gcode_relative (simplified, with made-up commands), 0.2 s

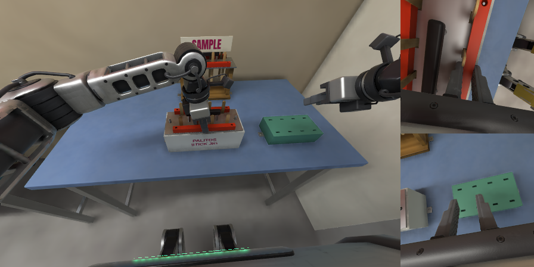R 414 -360 207, 65 0 -76, 0 -100 0, 28. L 417 -41 120, 1 -18 -98, -100 0 -1, 15. Base. Head -4 50. Camera 115 -5 443, 64 -5 -76, -7 -100 0

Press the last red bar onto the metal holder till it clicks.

T2 G91 G1 X0.0 Y0.0 Z4.0 A0.0 B0.0 C0.0 S0.0
